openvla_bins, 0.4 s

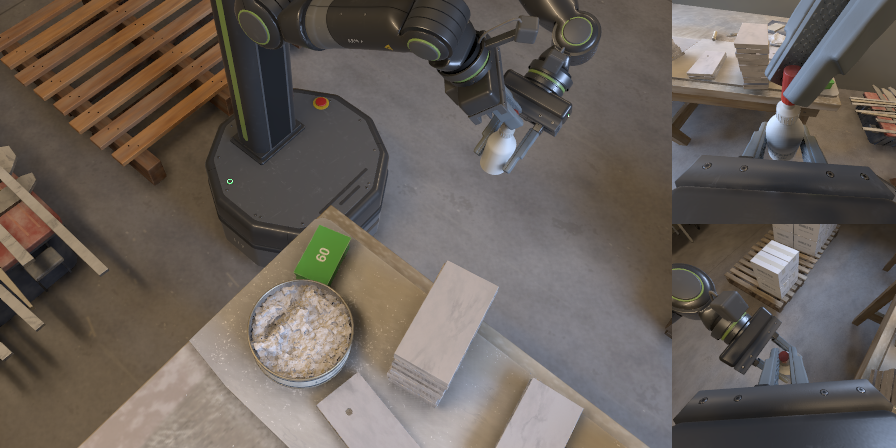R 250 -155 885, 63 40 67, -4 87 -49, 13. L 246 -104 963, -54 83 14, -77 -56 31, 41. Camera 1698, 0 -49 -87

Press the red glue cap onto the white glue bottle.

128 119 112 128 128 128 1 128 128 128 128 128 128 76
